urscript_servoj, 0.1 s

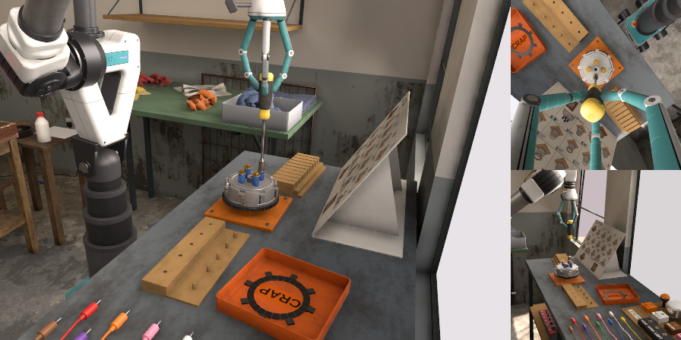R joints 135 22 -98 102 127 -90 -35, 503 10 299, 2 1 -100, -38 93 0, 26, tips 0 -23 199, 14 7 197, -17 10 199. Torso joints 297. Base. Camera 848 -803 482, -37 84 -40, 91 42 4
servoj([2.3632, 0.3817, -1.7022, 1.7749, 2.2185, -1.5766, -0.6070])
rq_move(217)
set_thumb([0.000, -0.023, 0.199])
set_index([0.014, 0.007, 0.197])
set_middle([-0.017, 0.010, 0.199])
set_torso([0.297])
set_base([0.000, 0.000, 0.0000])

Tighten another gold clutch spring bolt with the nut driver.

servoj([2.4359, 0.3482, -1.7938, 1.7557, 2.2751, -1.5248, -0.1836])
rq_move(239)
set_thumb([-0.001, -0.002, 0.192])
set_index([0.006, 0.001, 0.194])
set_middle([0.006, -0.013, 0.187])
set_torso([0.296])
set_base([0.000, 0.000, -0.0001])
